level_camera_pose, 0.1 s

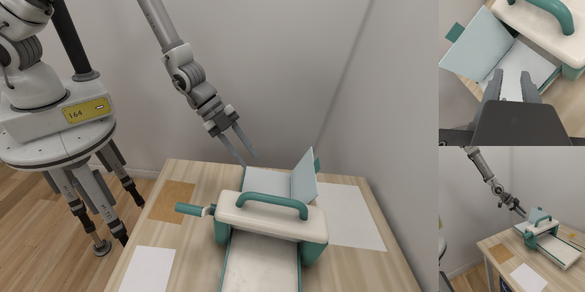R 69 369 383, 59 71 -38, -80 45 -40, 26. Camera 550, -1 65 76, 100 1 0
R517592346559571462420545460026

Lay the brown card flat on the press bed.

R510594346558569456419553475026
